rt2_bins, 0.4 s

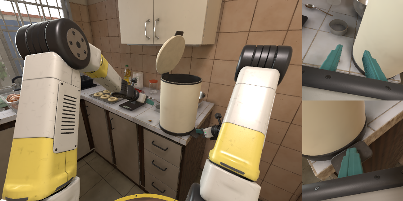R 606 -402 32, 80 21 -56, 25 -97 0, 0. L 726 -103 197, 58 -59 -56, -71 -70 0, 48. Camera -45 -13 547, 91 -12 -40, -14 -99 0

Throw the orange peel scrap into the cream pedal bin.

0 128 128 128 128 128 128 255 159 133 59 131 131 137 145
